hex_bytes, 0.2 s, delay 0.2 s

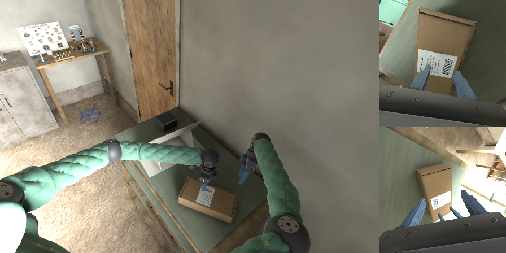R 291 908 619, -36 84 -41, -18 -49 -85, 80. L 122 987 627, -1 100 -3, 37 4 93, 53. Base. Camera 1135, 3 68 73, 100 -4 0

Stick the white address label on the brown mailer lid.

7F37FA7FF80080080046A90B7FA6A07F57FC7FD454800800800
